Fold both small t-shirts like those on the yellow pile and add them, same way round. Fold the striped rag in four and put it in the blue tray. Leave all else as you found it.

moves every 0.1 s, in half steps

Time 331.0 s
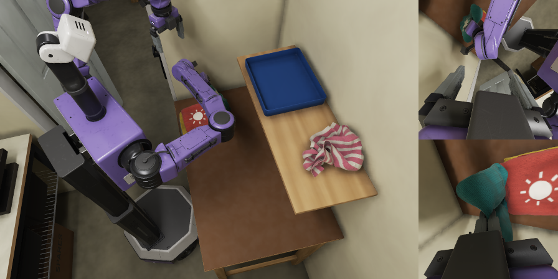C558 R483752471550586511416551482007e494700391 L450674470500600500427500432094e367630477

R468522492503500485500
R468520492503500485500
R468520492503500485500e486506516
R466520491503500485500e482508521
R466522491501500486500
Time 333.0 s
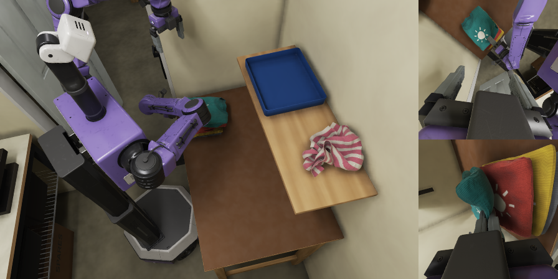C558 R455774464582554517447584489007e471707411 L450674470500600500427500432094e367630477

R471528493502500487500e462528514
R471528493502498487500
R474524494502500490500
R479518495502500492500e473522505
R488512495e485518501
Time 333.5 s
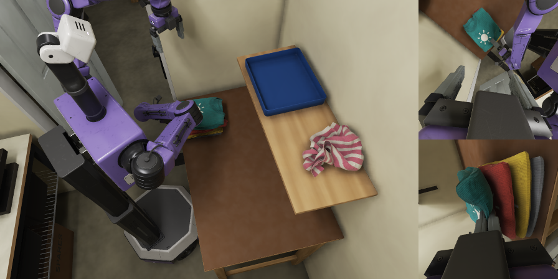C558 R449780463587546518455589491007e462712414 L449674470500600500427500432094e367630477

R494506497e496514497
hold
hold
hold
hold
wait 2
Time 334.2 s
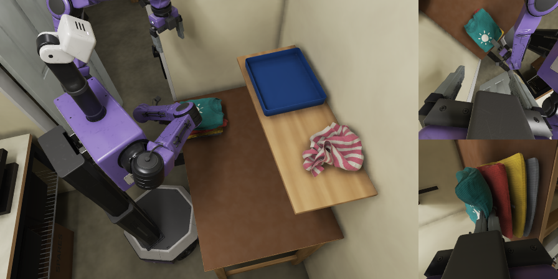C558 R449781463587546519455589491007e462714413 L450674470500600500427500432094e367630477

hold
hold
R497500499498500501515
R495502498497500504500
R485502497496500509500
R475500495496500514500
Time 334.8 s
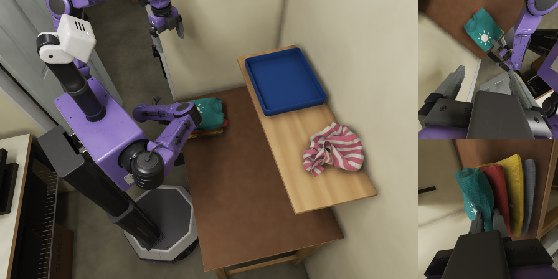C558 R447781463585549518452587489022e462714413 L450674470500600500427500432094e367630477

R468498495497500515500
R465496494497500515500
R465496494497500515500
R467496493497500515500
R467498493497500515500e503506496
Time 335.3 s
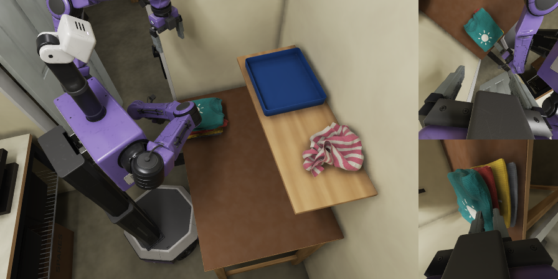C558 R439780461579559516442580487022e462713414 L449674470500600500427500432094e367630477

R469498494497500515500
R479498495
R490498498
hold
hold
hold
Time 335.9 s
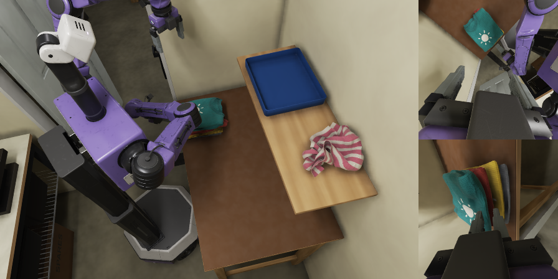C558 R436780460575564516438577486022e462714413 L450674470500600500427500432094e367630477

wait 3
R501490497502502508500
R502478495502506517500
R502460492505510527500
R503450489504514534504e556480477
R505442488508516536500e560478472
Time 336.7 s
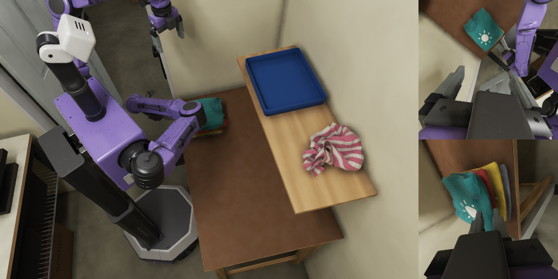C558 R436774459566574514427568491025e469710411 L450674470500600500427500432094e367630477

R509444486507520535500e557476472
R516446483511526528500e553472472
R523452479512534523500
R525454475512538518500
R527456474512538518500
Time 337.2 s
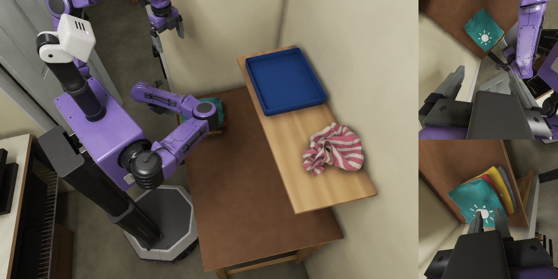C558 R439763456552585509414551511026e481704405 L450674470500600500427500432094e367630477

R527454474512538518500
R528456476514538518500
R528456476513538516500e539472463
R527456474511538517500e537474462
R527454474512538518500
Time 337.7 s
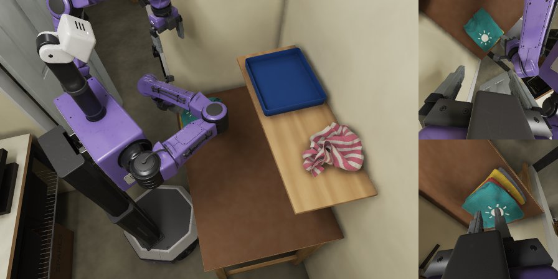C558 R446752449540592504417534543026e491696397 L450674470500600500427500432094e367630477

R526454477512536518500
R526454477512536518500
R526456477511538517500
R530456475510538515500
R532456474511540512505e527472449
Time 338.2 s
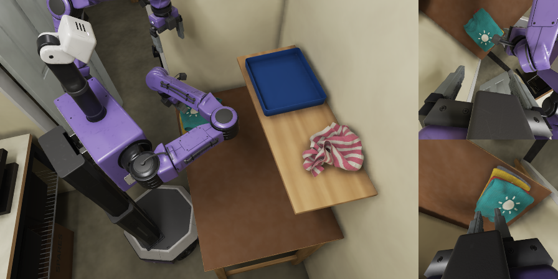C558 R452742444528596504430518569026e498689385 L450674470500600500427500432094e367631477

R535456472509540509500
R539454470507542505500
R540456469505542504500
R540454469505544504500
R539456468505544504500e511462449
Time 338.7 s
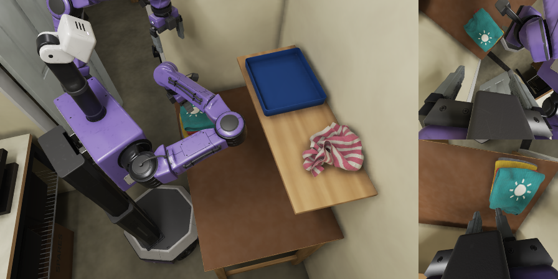C558 R460732438523597502455510589031e503680374 L450674470500600500427500432094e367630477

R539454468506544503500e508466448
R539456468506542503500
R540454469506542503500
R540454469505542504500
R539454470505544504500
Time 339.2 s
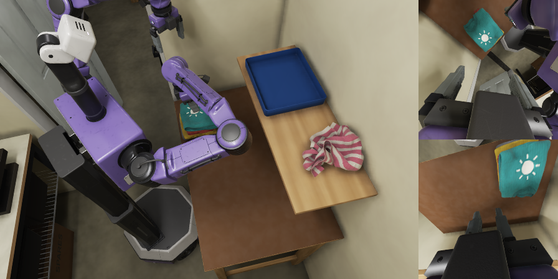C558 R469722430520598499487504599031e504672361 L450674470500600500427500432094e367630477

R539456470505544504500
R540456472505542504500
R534464475504534503500e496482459
R525472480503526501500e497490470
R512484489503516501500
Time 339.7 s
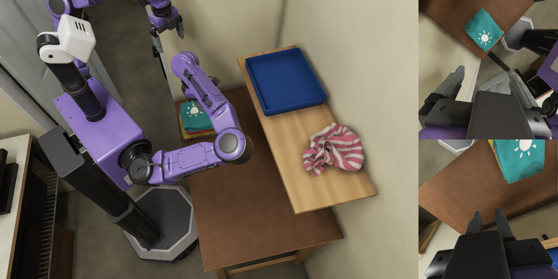C558 R477713424517599497516500599031e504667351 L450674470500600500427500432094e367630477

hold
hold
hold
R500500500
B500500499
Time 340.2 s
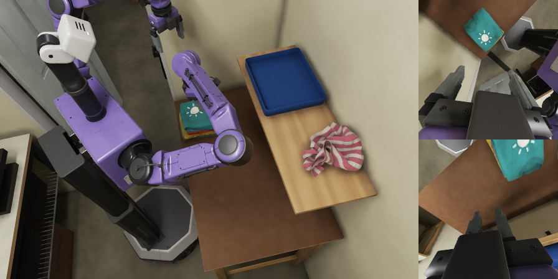C558 R478712424517599497519499598031e504667350 L450674470500600500427500432094e367630477

B500500492
B500500477
B500500460
R503500496 L503500496 B500500445
R503500494500500500500 L505500493 B500500434
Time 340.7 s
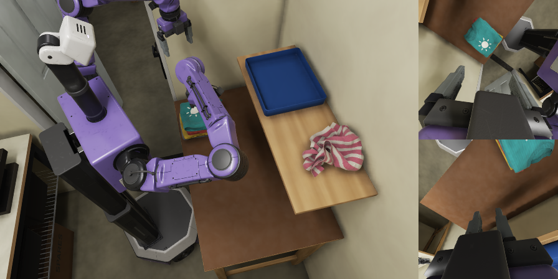C558 R482712412516599495531500595031e500667338 L459674462500600500419500441094e376630478

B500500427
B500500426
B500500429
R498500501 B500500435
B500500445
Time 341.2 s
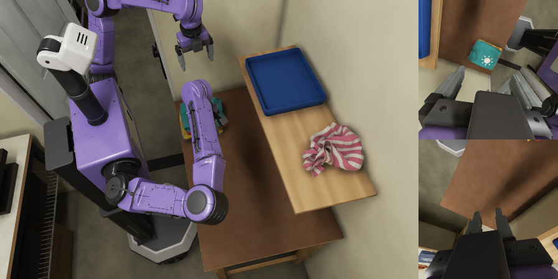C558 R486712389515599492552500585031e484667310 L475674441500600500408500461094e400630477

B500500459
R499500503 L499500503 B500500475
hold
L497500506
hold
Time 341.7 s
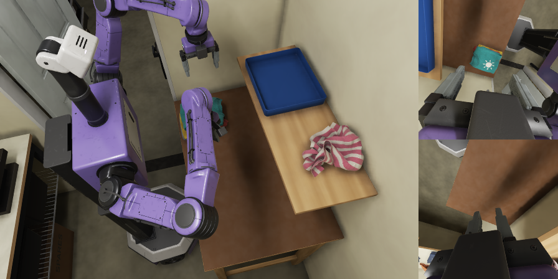C558 R486712380514599490559500581031e478667302 L480674434500600500405500469094e407630475

R499500503
hold
hold
hold
hold
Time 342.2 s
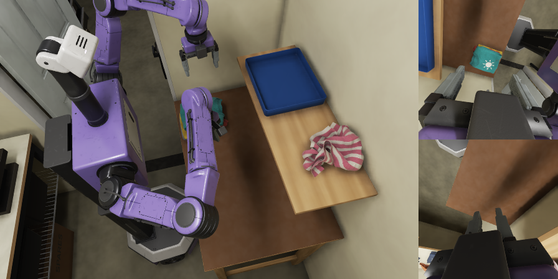C558 R486712380514599490559500581031e478667302 L479674434500600500405500469094e407630475

hold
R506492503500506496500 L496500505
R514484504500514491500 L493502508500502500495e500508516
R524474507500522484500 L489504513e498512526
R531468511500528479500 L484506517500504500500e497514533
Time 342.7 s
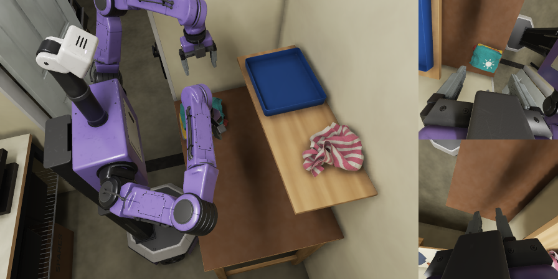C558 R488710381518598489564497577031e477664304 L478674435500600500405500469089e407631478

R536462512499532478500 L482504521e493514533
R536460512498534476500 L482504521500504500493e492514532
R537460510500536475500 L483504523e489512526
R537460510500534475500 L482506521500504500500e485510524
R537460510500534475500 L484506520e486510525
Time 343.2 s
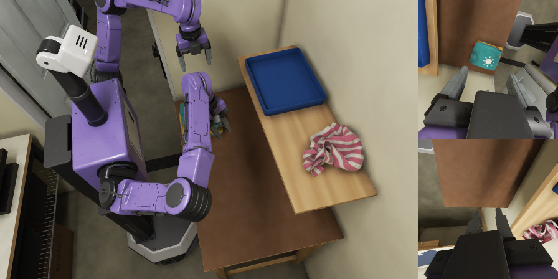C558 R497700384533593482581482555031e475655310 L474675441500600500404500472082e404634484

R537460510500534475500 L483506518500504500492e490512528
R537460510500534475500 L482504521e493516529
R535460511500534475500 L482504521501504502500e493518529
R535460511498534476500 L483504523e492518527
R536460508500534475500 L484504520500504500494e492518527
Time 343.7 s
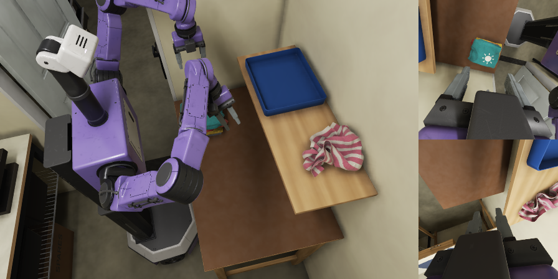C558 R504692386543586472588467535031e470647318 L470676445500600500403500474074e402638491

R543470504502532474500 L484506520e488516524
R549482499505528470500 L483506518500504500500e486514521
R556494495506526469500 L482506517
R562500492507524467500 L483506516501504502494
R565502490509524466500 L485504515500504500500
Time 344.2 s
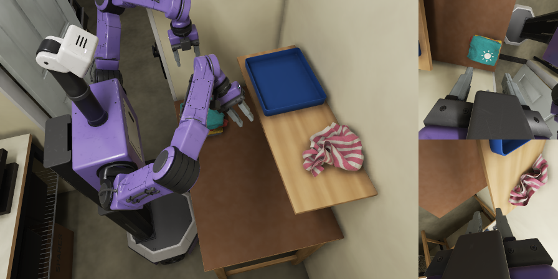C558 R516688386554576464584447513031e469644324 L467678449500600500403500477062e399641496

R565502490509522466500e512510510 L483504516500504500500e492516520
R562502489509522466500e513512511 L483506516500504500500e494522523
R561502490509522466500e512512514 L484506517500504500495e496522522
R562502489509524466500e510510519 L484506517e492518520
R562502489507524467500e510510524 L484506517500504500500
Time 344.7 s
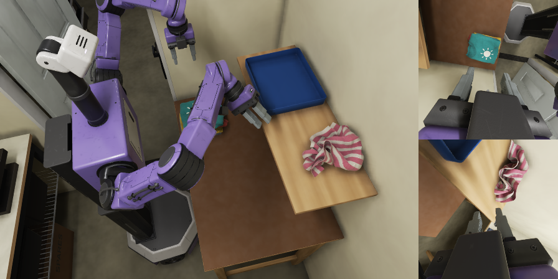C558 R530689384565563458568427495031e471646327 L463679453501600500402500480057e397645501

R562502489507524467500e510510527 L483506516
R561500490507522467500e509512529 L483506516501504502494
R561500490509522466500e509514529 L483504516501504502500
R558502490509522466500e510516531 L484506517500504500500
R549500490507520471500e509514529 L487504514
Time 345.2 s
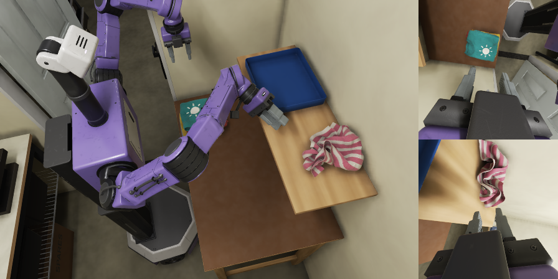C558 R545689381571547447542412478031e473649333 L459680457500600500401500483051e394648504

R536500495504514478500 L490504510500502500500
R520500496502508487500 L492502506
R508500498
hold
hold
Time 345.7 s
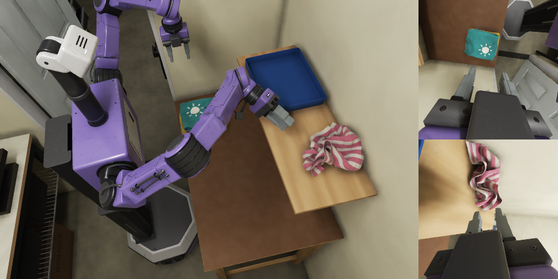C558 R549689380572542444533409474031e474650337 L458681458500600500401500484051e392649505

hold
R509506495
R521514489
R537526480
R549532474500500500495
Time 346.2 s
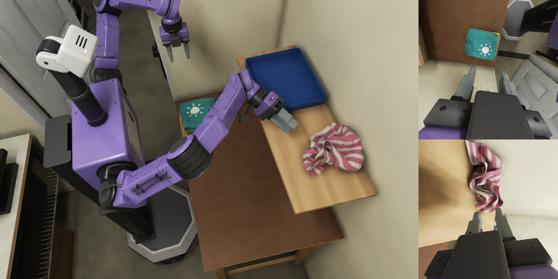C558 R553692378571542444534409474030e475652336 L458681458500600500401500484051e392649505

R552536470
R550534471e522532486
R540526477
R528518480
R521512484
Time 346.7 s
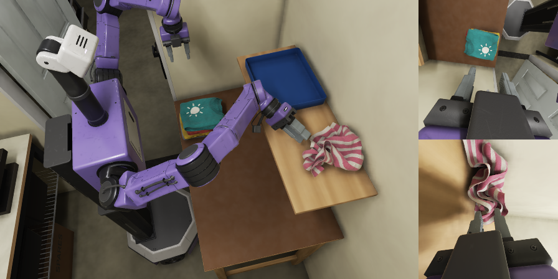C558 R563698373571542444534409474026e480658334 L458681458500600500401500484051e392649505

R518512483
R520512482
R520514482
R523512483
R521510484
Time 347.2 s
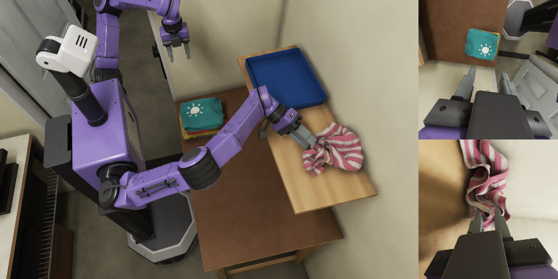C558 R568701369572542444534409474026e481660332 L458681458500600500401500484051e392649505

R516508487
R511506492
R506506494
hold
hold
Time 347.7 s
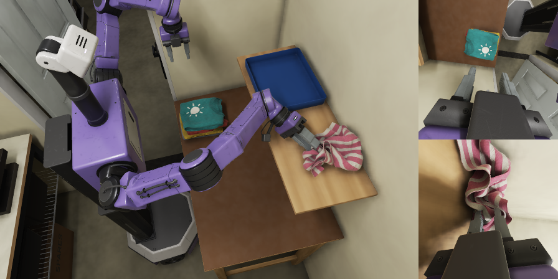C558 R570703367572542444534409474026e481662332 L458681458500600500401500484051e392649505

hold
R500498500500500500486
hold
hold
hold
R500500500500500500494
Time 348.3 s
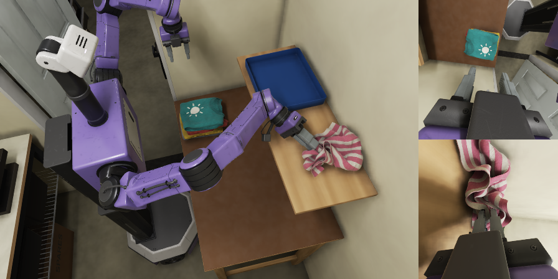C558 R570702367572542444534409474012e481662332 L458681458500600500401500484051e392649505

R500500500500500500494
R500500500500500500495
hold
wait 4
R495494503
R488486504503498501500e499496489
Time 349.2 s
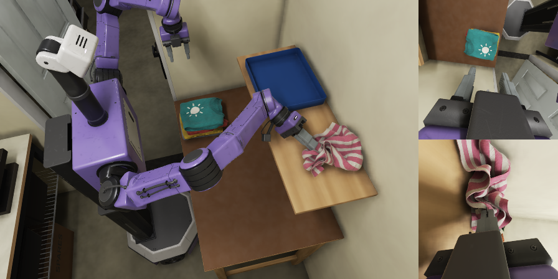C558 R570702367572542444534409474002e481662332 L458681458500600500401500484051e392649505

R481474508506498503500
R477468508507498505500
R474462511508498507500
R473462512506496508500
R473462510506496508500
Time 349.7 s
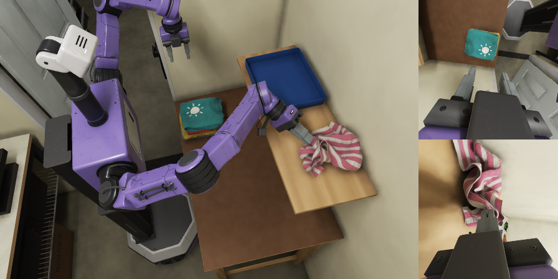C558 R565695370571548448538412470002e479658329 L458681458500600500401500484051e392649505

R475462504509494509500
R476460502510494510500
R477460499511492512500e488486470
R476460497511492512500e491490471
R476462497511492512500
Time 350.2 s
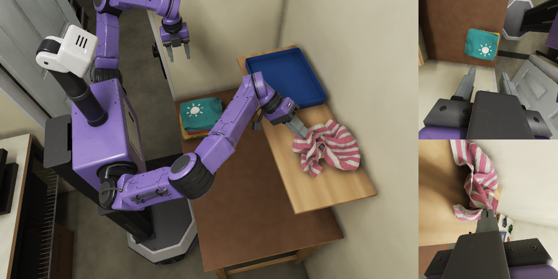C558 R559687370569557456546418466002e476653323 L458681458500600500401500484051e392649505

R478460498511492512500
R477460499511492512500
R477460499511492512500
R477460499511492512500
R480468497510494510500
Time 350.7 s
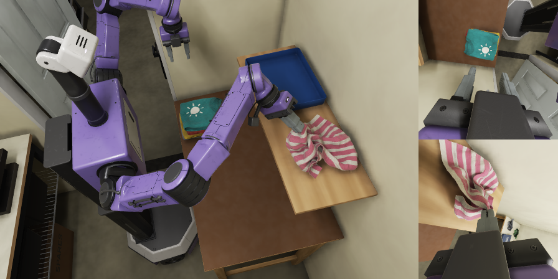C558 R555679370567566465555425463002e473650318 L458681458500600500401500484051e392649505

R485476497507496510500
R491486500
hold
hold
R500500500
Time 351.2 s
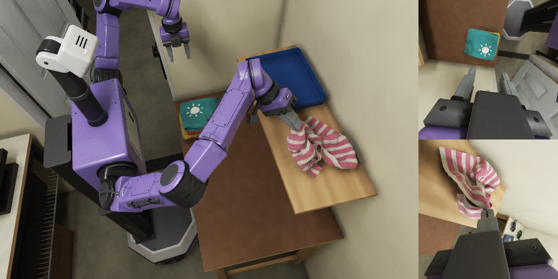C558 R552674370564571469560429462002e472649317 L458681458500600500401500484051e392649505

hold
hold
hold
hold
hold
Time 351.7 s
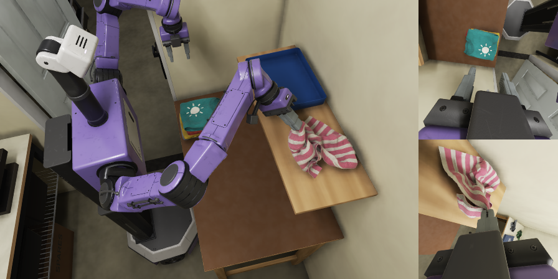C558 R552674370564570469560429462002e472649317 L458681458500600500401500484051e392649505

hold
hold
R493492499502496504500
R485484497504494507500
R473472496505490513500e493496483
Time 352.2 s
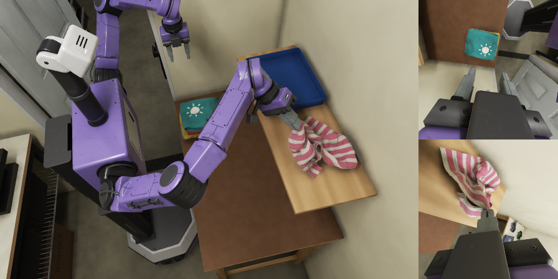C558 R551673370563572471561431462002e472649316 L458681458500600500401500484051e392649505

R465466494505488518500e491494482
R459460495507486521500e489492483
R459460495507484521500
R459458495507484521500
R459458495507486521500
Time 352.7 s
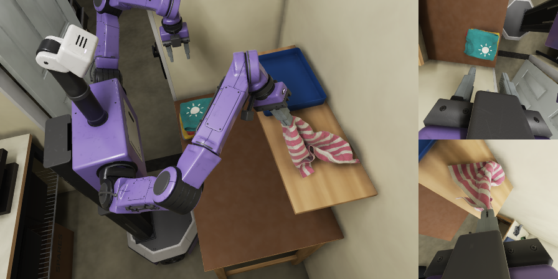C558 R543665368555582481575442467002e469647312 L458681458500600500401500484051e392649505

R457460496505486522500
R456462494505484522500
R450470495505482522500
R444478493505480522500
R440486494503478523500e485496481
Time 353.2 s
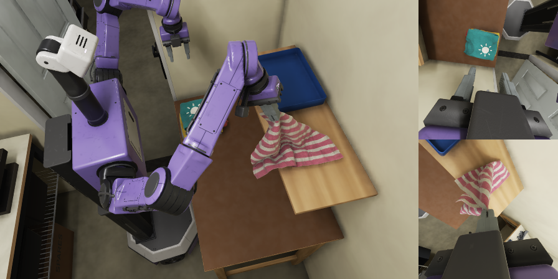C558 R533658367543590490586456474002e465643310 L458681458500600500401500484051e392649505

R439488492503478523500e488496482
R439488492503478523500e486494482
R440486494502480521500e483490484
R440488494501478522500 L500500500
R438488494501478522500
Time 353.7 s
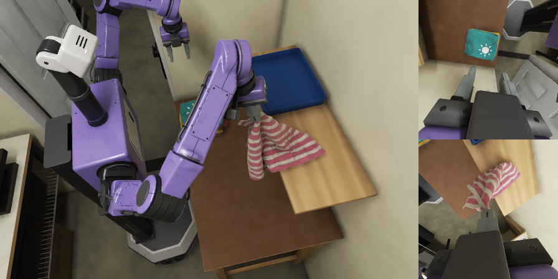C558 R518654366527596499596473490002e461642306 L458681458500600500401500484051e392649505

R437498493501480522500
R437506493500482521500
R439514492499482519500
R440516494497480520500
R438516494497480520500e488502482
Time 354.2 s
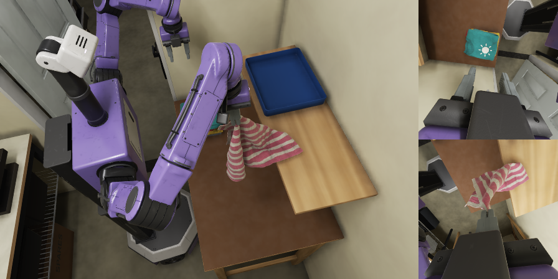C558 R504656364512599501599488505002e457640301 L458681458500600500401500484051e392649505

R441516495497482520500
R450512495500486516500
R461508496499488512500
R476504497499494507500
R490502498
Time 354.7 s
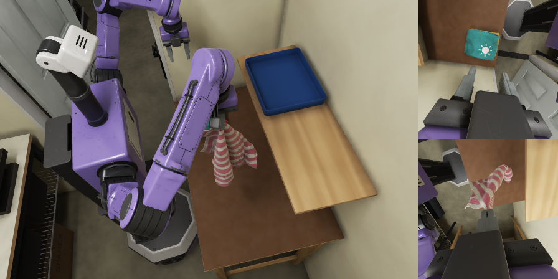C558 R494658363501600501599499516002e455641298 L458681458500600500401500484051e392649505

hold
hold
hold
hold
hold
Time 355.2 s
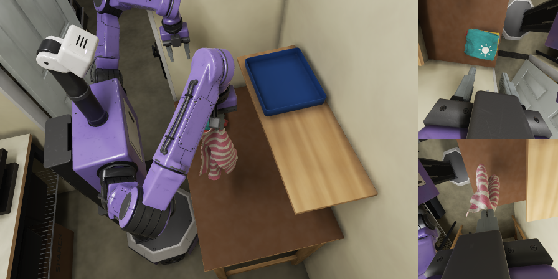C558 R494658363500600500599500516002e454640298 L458681458500600500401500484051e392649505

hold
hold
hold
hold
hold
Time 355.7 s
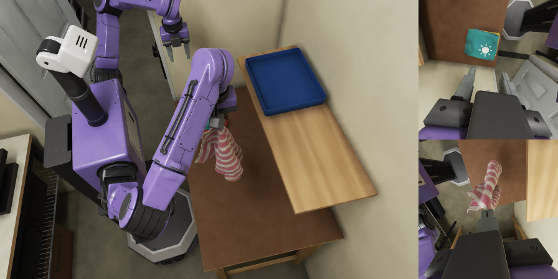C558 R494658363500600500599499516002e454640298 L458681458500600500401500484051e392649505

hold
hold
hold
hold
hold
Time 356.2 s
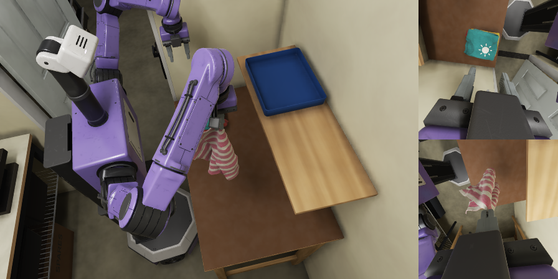C558 R494658363500600500599499516002e454640298 L458681458500600500401500484051e392649505

hold
hold
hold
hold
hold
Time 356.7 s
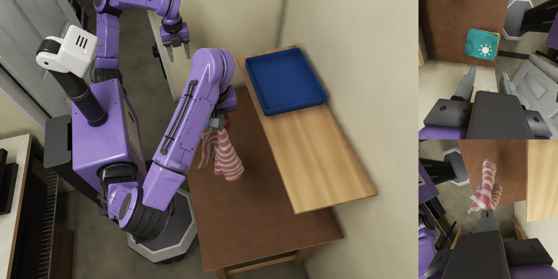C558 R494658363500600500599499516002e454640298 L458681458500600500401500484051e392649505

hold
hold
hold
hold
hold
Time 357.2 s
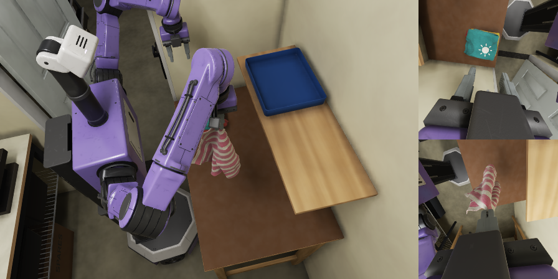C558 R494658363500600500599499516002e454640298 L458681458500600500401500484051e392649505

hold
hold
hold
hold
hold
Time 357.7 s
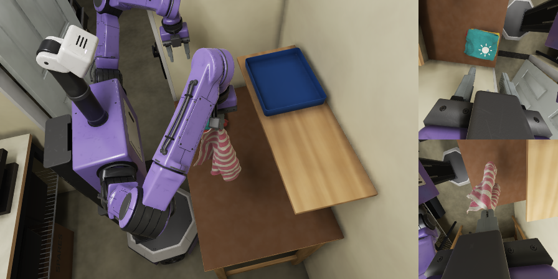C558 R494658363500600500599499516002e454640298 L458681458500600500401500484051e392649505

hold
hold
hold
hold
hold
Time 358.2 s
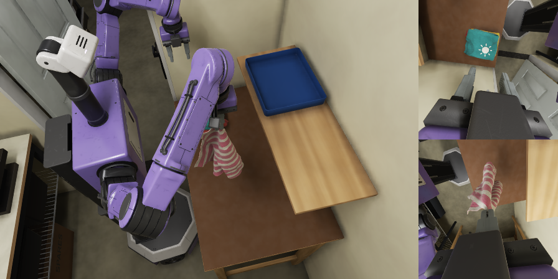C558 R494658363500600500599499516002e454640298 L458681458500600500401500484051e392649505

hold
hold
hold
hold
hold
